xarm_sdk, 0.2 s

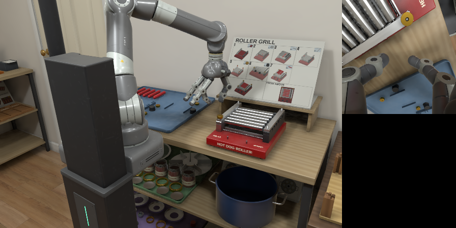R 489 -111 162, -1 0 -100, -86 52 1, 35, tips 0 -31 176, 30 124 157, 0 28 178, -30 124 157. Base. Camera -592 -725 620, 72 58 -39, 61 -79 -5
arm.set_servo_cartesian([488.9, -111.1, 162.1, 179.5, -0.2, -121.1])
arm.set_gripper_position(197)
arm.move_thumb(0.0, -30.9, 175.9)
arm.move_index(30.3, 124.3, 157.4)
arm.move_middle(0.0, 27.6, 177.7)
arm.move_ring(-30.3, 124.5, 157.0)
base.move(0.0, 0.0, 0.0)

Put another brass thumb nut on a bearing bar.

arm.set_servo_cartesian([528.8, -67.1, 161.0, 179.8, 0.2, -118.1])
arm.set_gripper_position(195)
arm.move_thumb(0.0, -30.8, 175.7)
arm.move_index(30.3, 124.6, 157.3)
arm.move_middle(0.0, 27.5, 177.7)
arm.move_ring(-30.3, 124.5, 156.9)
